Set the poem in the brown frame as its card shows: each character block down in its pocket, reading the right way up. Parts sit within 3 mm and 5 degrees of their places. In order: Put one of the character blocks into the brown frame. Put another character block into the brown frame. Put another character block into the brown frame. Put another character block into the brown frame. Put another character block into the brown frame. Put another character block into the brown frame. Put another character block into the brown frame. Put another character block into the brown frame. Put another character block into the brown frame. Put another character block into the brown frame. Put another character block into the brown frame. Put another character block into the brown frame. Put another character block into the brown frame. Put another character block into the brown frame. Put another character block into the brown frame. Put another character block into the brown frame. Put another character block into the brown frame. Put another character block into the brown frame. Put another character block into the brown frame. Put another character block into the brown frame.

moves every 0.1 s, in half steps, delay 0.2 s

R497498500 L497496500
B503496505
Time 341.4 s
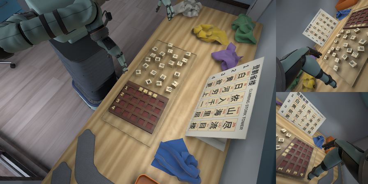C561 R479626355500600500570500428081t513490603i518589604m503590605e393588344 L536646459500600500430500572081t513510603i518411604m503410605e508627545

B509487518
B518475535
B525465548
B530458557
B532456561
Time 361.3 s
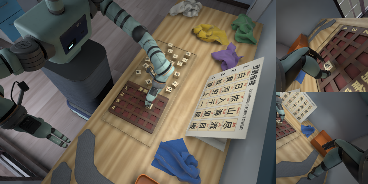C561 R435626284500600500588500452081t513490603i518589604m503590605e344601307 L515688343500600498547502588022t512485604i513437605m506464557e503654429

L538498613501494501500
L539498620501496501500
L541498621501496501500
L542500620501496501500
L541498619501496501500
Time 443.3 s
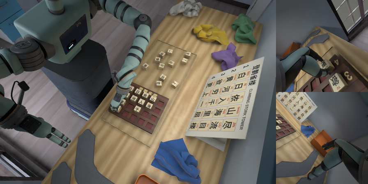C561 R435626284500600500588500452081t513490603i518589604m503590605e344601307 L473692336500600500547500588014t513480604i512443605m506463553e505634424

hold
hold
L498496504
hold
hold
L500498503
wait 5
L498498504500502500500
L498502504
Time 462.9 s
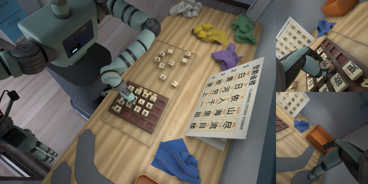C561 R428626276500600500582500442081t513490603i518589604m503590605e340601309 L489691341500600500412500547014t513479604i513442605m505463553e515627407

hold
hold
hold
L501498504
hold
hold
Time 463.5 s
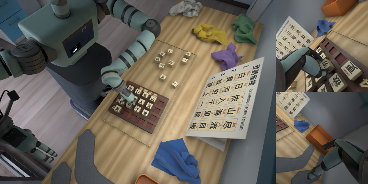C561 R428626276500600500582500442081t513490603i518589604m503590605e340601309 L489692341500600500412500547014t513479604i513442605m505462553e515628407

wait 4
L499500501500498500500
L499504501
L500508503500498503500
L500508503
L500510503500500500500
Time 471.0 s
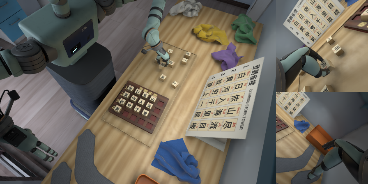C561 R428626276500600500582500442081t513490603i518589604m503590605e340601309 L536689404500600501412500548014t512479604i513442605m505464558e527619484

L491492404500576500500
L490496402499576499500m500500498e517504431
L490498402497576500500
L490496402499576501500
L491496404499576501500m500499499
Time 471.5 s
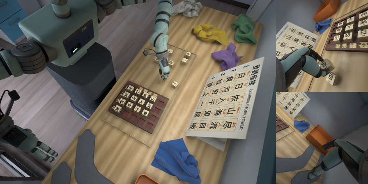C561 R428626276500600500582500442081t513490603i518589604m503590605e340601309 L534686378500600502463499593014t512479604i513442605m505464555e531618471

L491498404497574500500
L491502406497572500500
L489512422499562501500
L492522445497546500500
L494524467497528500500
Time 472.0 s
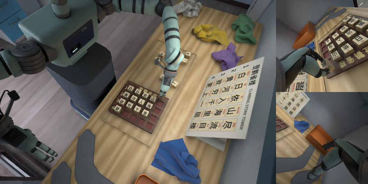C561 R428626276500600500582500442081t513490603i518589604m503590605e340601309 L532687351500600501531499595014t512479604i513442605m505463553e532626446

L496518490
L499508501499502499500
hold
hold
hold
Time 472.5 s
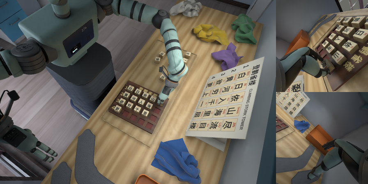C561 R428626276500600500582500442081t513490603i518589604m503590605e340601309 L531692345500600500547500588014t512479604i513442605m505463553e529635434

hold
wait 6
L500500503500498500500
L500504503501494501500
L500508503
L500508503
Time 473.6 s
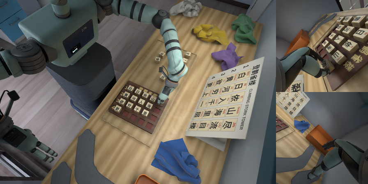C561 R428626276500600500582500442081t513490603i518589604m503590605e340601309 L531692345500600501546500589014t512479604i513442605m505463553e529635434

L500510503
L500510503t503484496m500499499
hold
hold
Lt501488497i501512497
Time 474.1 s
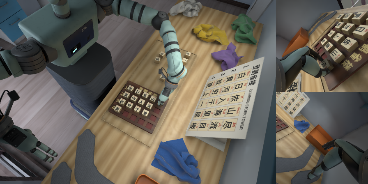C561 R428626276500600500582500442081t513490603i518589604m503590605e340601309 L531696345499600501545499589015t513479604i513442605m505462553e528637434

Lt500496499i500504499
L499496501t500501500i500499500
Lt500501500
Lt500502500i500498500
L499492501t500502500i500498500
L499484501t500504500i500496500
L498478504i500497500
L500468514m500501502
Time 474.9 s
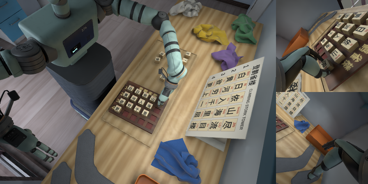C561 R428626276500600500582500442081t513490603i518589604m503590605e340601309 L531695345499600501545499589019t513482604i513439605m505462552e528637434

L502460528500502500500m500501505
L508472561500506500500
L514488594500510500500m500500505e516490581
L517496619500512500500m500500505e513490601
L518498629500512500500e504494609
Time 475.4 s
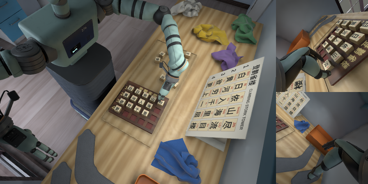C561 R428626275500600500582500442081t513490603i518589604m503590605e340601309 L532688351500600501547499588023t513485605i513437605m505463556e531632441

L516502625500512500500m500501503e496498600
L514508608500512503500e491498583
L509508571m500500501
L503506538501504501500
L501502516
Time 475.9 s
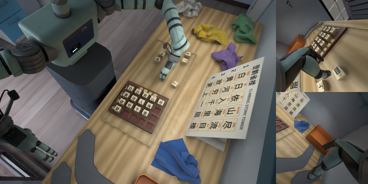C561 R428626276500600500582500442081t513490603i518589604m503590605e340601309 L536689383501600499556500583023t513485605i513437605m505464562e531630469

hold
hold
hold
L498506504
L498516504
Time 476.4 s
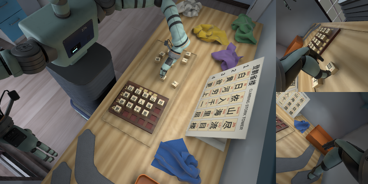C561 R428626276500600500582500442081t513490603i518589604m503590605e340601309 L537690387500600500557500582023t513485605i513436605m505463562e531630473

L499526501
L499528501
L499522501
L499514501
L499506501
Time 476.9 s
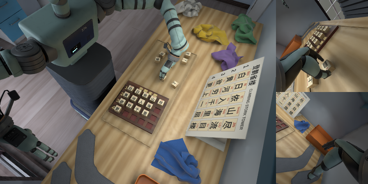C561 R428626276500600500582500442081t513490603i518589604m503590605e340601309 L537696388500600500557500582023t513485605i513436605m505463562e531633472

hold
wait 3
L500498503t500495500i500505500
hold
L499498501t500495500i500505500
Lt500495500i500505500
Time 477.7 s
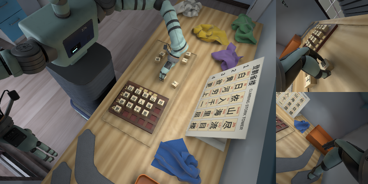C561 R428626276500600500582500442081t513490603i518589604m503590605e340601309 L537698388500600500557500582020t513483605i513439605m505463562e531634472

L499496501t500499500i500501500
L499492501t500494499i501507499m500500499
L497486500t501488497i502513497m500500497
L497476494t501484495i502516495
L491456473m500500497
L485444446500498500500t501483496i502517495m500500497
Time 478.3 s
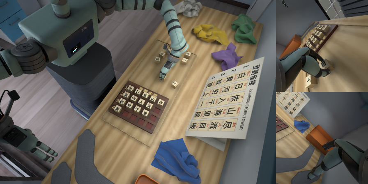C561 R428626276500600500582500442081t513490603i518589604m503590605e340601309 L537697388500600500557500582015t513480605i513442606m505463561e531634472

L477454417500496500500
L470472396500494500500m500500497e507492408
L466488386500492500500
L465494384499492499500
L466496386499494499500t502483495m500500498
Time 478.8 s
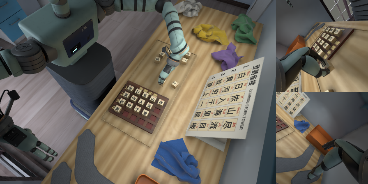C561 R428626276500600500582500442081t513490603i518589604m503590605e340601309 L532686370500600500555500583014t513480605i513443605m505463557e532630458

L466496386499494499500
L466500389499492499500
L469506394497492497500m500499498e456508396
L475518419e457512417
L484526449
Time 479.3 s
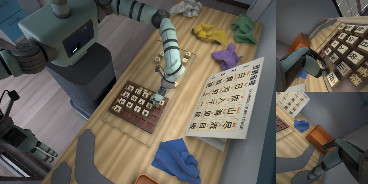C561 R428626276500600500582500442081t513490603i518589604m503590605e340601309 L523686338499600501550499587014t513479604i513442605m505463554e527632427

L494522476499498499500
L497514494
hold
hold
hold
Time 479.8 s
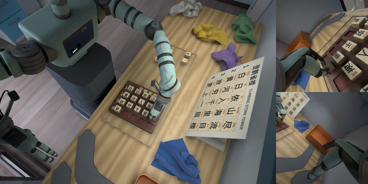C561 R428626276500600500582500442081t513490603i518589604m503590605e340601309 L520692324500600501547499588014t513479604i513442605m505462552e519636414

hold
hold
hold
L498500504497498500500
L498506504497496500500
L500508503
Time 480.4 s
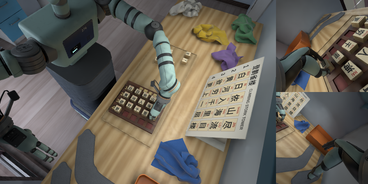C561 R428626276500600500582500442081t513490603i518589604m503590605e340601309 L520692324500600500547500588014t513479604i513442605m505462552e519636414

L499508501
L498510504
L498510504
L500506503
hold
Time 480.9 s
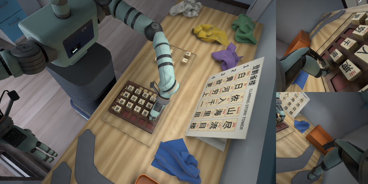C561 R428626276500600500582500442081t513490603i518589604m503590605e340601309 L520695324500600499546500589015t513479604i513442605m505462552e519638414

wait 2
L500498503t501487497i501513497
L498496504t500496499i500504499
Lt500501500i500499500
Lt500501500
L500496503t500502500i500498500
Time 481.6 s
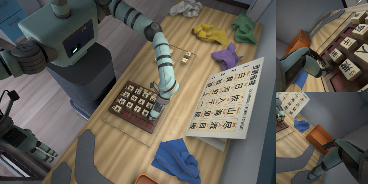C561 R428626276500600500582500442081t513490603i518589604m503590605e340601309 L520696324500600499546500589015t513480604i513442606m505462552e519638414

L500492503t500502500i500498500
L497484503t500505500i500495500m500500502
L498476504t500504500i500496500m500501505
L501466504i500498500
L503460509t500501500m500500505
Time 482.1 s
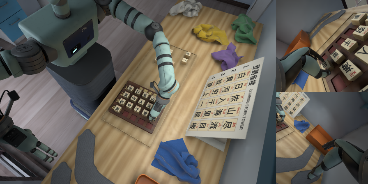C561 R428626276500600500582500442081t513490603i518589604m503590605e340601309 L520694324500600499546500589022t513484605i513437606m505462553e519637414

L515472530500504500500m500500505
L531486553500508500500
L547494576500510500500m500501503e528500556
L561498594501514501500m500500502e529502566
L565498604501516501500e526506571
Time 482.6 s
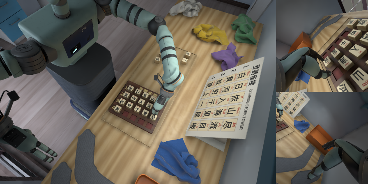C561 R428626276500600500582500442081t513490603i518589604m503590605e340601309 L525688332501600499549500587024t513486605i513436606m505463561e523634421

L566498605501516501500e521508571
L568496607501516501500e515504565
L566498605501516501500e511504558
L561502596500514500500e507506548
L553508585501512499500e503508535
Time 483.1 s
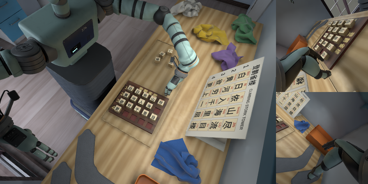C561 R428626276500600500582500442081t513490603i518589604m503590605e340601309 L543688360500600499561500579024t513486605i513436606m505463562e531634441

L535506558503508500500e501506516
L518506530501504501500e500504503
L505502511
hold
hold
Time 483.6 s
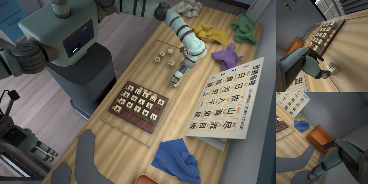C561 R428626276500600500582500442081t513490603i518589604m503590605e340601309 L554690375500600500567500574024t513486605i513436606m505463562e532636451

hold
L499506501
L499516501
L497524503
L498528504
L500522503
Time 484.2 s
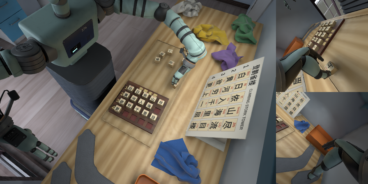C561 R428626276500600500582500442081t513490603i518589604m503590605e340601309 L554692375500600500567500574024t513486605i513436606m505463562e532637450

L499512501
L497504503
hold
L499498501
hold
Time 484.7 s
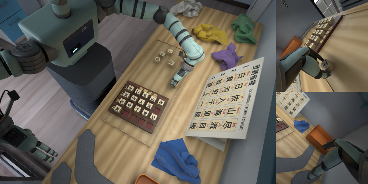C561 R428626276500600500582500442081t513490603i518589604m503590605e340601309 L553697375500600500567500574024t513486605i513436606m505463562e531640450

Lt500497500i500504500
Lt500495500i500506500
L500498503t500495500i500506500
Lt500495500i500506500
Lt500496500i500502500
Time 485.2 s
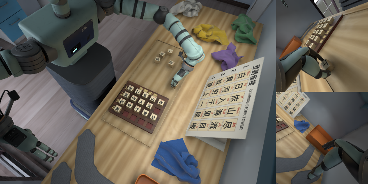C561 R428626276500600500582500442081t513490603i518589604m503590605e340601309 L553698375500600500567500574020t513484605i513439606m505463562e531640450

L497496503t500495499i500507498m500500499
L497492503t501489497i502513496m500500497
L497486500500498500500t501484495i502517494
L492476497500494500500i502516495m500500497
L469456485500478500500t501483496m500500497
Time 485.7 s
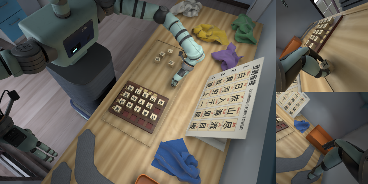C561 R428626276500600500582500442081t513490603i518589604m503590605e340601309 L553697375500600500567500574015t513481604i513443605m505463561e531640450

L444444467500460500500
L416454450501438499500m500500497
L397472438500424500500e504440504
L397486438497424500500
L404494442497430500500m500500498
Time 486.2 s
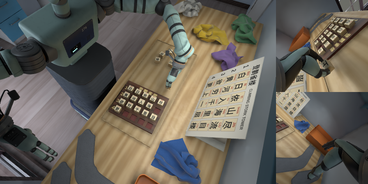C561 R428626276500600500582500442081t513490603i518589604m503590605e340601309 L539687366501600502535498594015t513481604i512444605m506463556e532632456

L403496444499434501500e495484433
L400496441499430501500e488516415
L398496436497424500500m500499498
L392494432496418498500
L387496430497416497500
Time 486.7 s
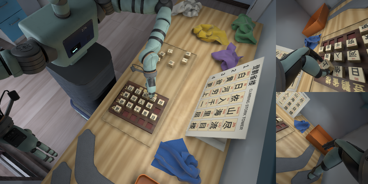C561 R428626276500600500582500442081t513490603i518589604m503590605e340601309 L512686349499600502468498595015t513481604i512444605m506463554e531623442

L393498433499422496500
L410504445500434497500
L441516467499458499500
L469524488499478499500
L489520497
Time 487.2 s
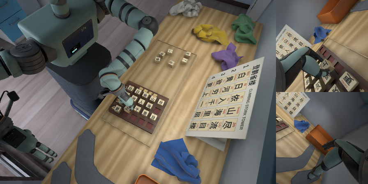C561 R428626275500600500582500442081t513490603i518589604m503590605e340601309 L485687332500600500415500553015t513481604i512444605m506462553e511622404

L499512501500498500500
hold
hold
hold
hold
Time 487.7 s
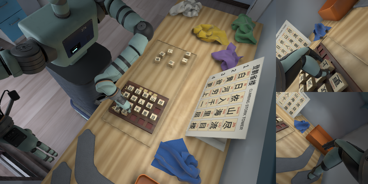C561 R428626276500600500582500442081t513490603i518589604m503590605e340601309 L483692331500600500412500547015t513481604i512444605m506462553e506624398

hold
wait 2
L500498500500502503500
L500500500
L501502501499502501500
L500506503
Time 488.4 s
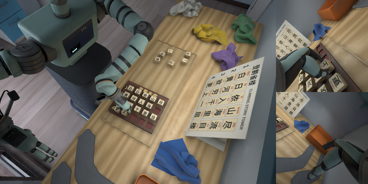C561 R428626276500600500582500442081t513490603i518589604m503590605e340601309 L483692330499600500412499548015t513481604i512444605m506462553e506625399

L500508503
L500508503
L500508503
L500508503
hold
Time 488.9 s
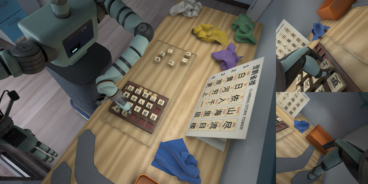C561 R428626276500600500582500442081t513490603i518589604m503590605e340601309 L483695330499600500413499548015t513481604i512444605m506462553e506626399

hold
L498498504
hold
Lt500487497i502512497
Lt500496499i501504499
L499496501t500501500i500499500
Lt500502500i500499500
L500496503t500502500i500499500
Lt500502500i500498500
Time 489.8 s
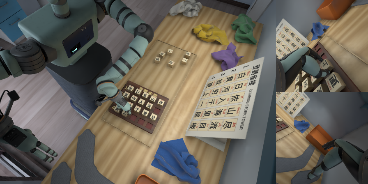C561 R428626276500600500582500442081t513490603i518589604m503590605e340601309 L483696330499600500413499548018t513482604i512442605m506462553e506627399

L498494504t500502500
L498492504
L500490503t501500500i500498500m500501504
L499484501t500499500m500502506
L500478503m500502506
L504470510m500500505
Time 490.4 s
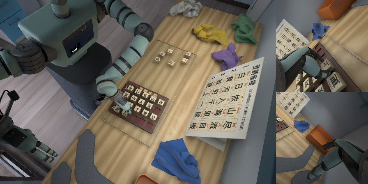C561 R428626276500600500582500442081t513490603i518589604m503590605e340601309 L483694331499600500413499548021t513484604i512439605m506463555e506627399

L511464523500498500500m500500504
L527472554500496500500
L543488586500494500500
L554496606503492500500
L560498619503492500500
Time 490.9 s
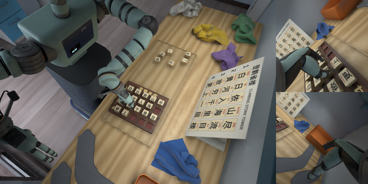C561 R428626275500600500582500442081t513490603i518589604m503590605e340601309 L488688339499600499412499547020t513483604i512438605m506464562e511621403

L562498623501492499500
L562498623501490499500
L562498623503490500500
L562498623503492500500
L562500623503492500500
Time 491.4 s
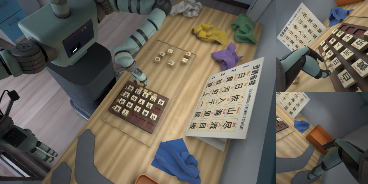C561 R428626276500600500582500442081t513490603i518589604m503590605e340601309 L504688371499600499408500540020t513483604i512438605m506464562e527615429

L562500623501490499500
L563500625501490499500
L560500622501490499500e471484646
L554502612501492499500
L547506596503494500500
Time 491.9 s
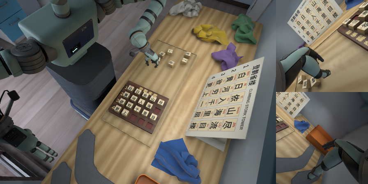C561 R428626276500600500582500442081t513490603i518589604m503590605e340601309 L522688404499600499405500532020t513483604i512438605m506464562e531614469

L532506563503496500500
L516504534501496499500
hold
L500498503
hold
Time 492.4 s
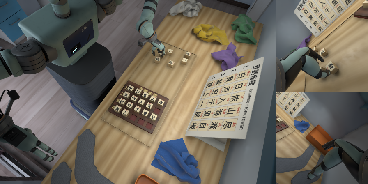C561 R428626276500600500582500442081t513490603i518589604m503590605e340601309 L531690423500600500404500528020t513483604i512438605m506464562e521611494

hold
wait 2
L500498500
L500498497
L499498499
hold
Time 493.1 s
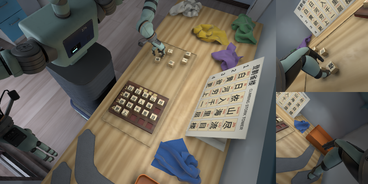C561 R428626276500600500582500442081t513490603i518589604m503590605e340601309 L531690422500600500404500528020t513483604i512438605m506464562e521611494

hold
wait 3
L499506501t500502500i500498500
L499516501
L501524501
L500528503
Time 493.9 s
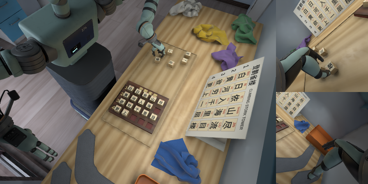C561 R428626276500600500582500442081t513490603i518589604m503590605e340601309 L531691422500600500404500528021t513484604i512437605m506464562e521611494

L499524501
L499514501
hold
L499500501
L499498501
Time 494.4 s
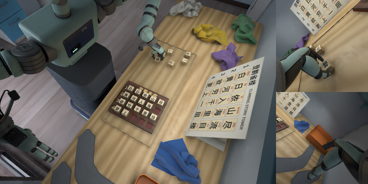C561 R428626276500600500582500442081t513490603i518589604m503590605e340601309 L531697422500600500404500527022t512485604i512436605m506464562e523615491

hold
Lt500497500i500503500
L499498501t500495500i500505500
L499500501t500495500
Lt500496500i500505500
Lt500499500i500505500
L499494501t501497499i501504499
